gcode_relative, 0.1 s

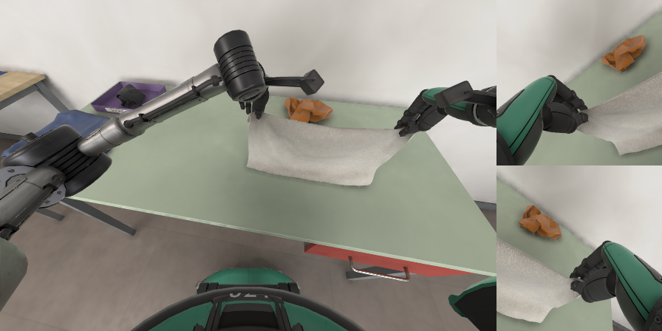R 447 -375 1025, 22 -3 -97, 96 -16 23, 0, tips 14 37 124, 22 50 126, 2 50 126, -12 47 122, -28 49 109. L 510 -28 1025, 23 -3 -97, -96 17 -23, 0, tips 16 -40 125, 21 -55 127, 3 -50 126, -13 -47 122, -28 -49 109. Base. Head 0 46. Camera 133 0 1289, 60 0 -80, 0 -100 0

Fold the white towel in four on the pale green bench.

T1 G91 G1 X5.8 Y-0.8 Z-4.9 A-0.1 B-0.9 C0.0 S0.0
T2 G91 G1 X7.1 Y-0.7 Z-5.3 A0.0 B-1.0 C0.2 S0.1
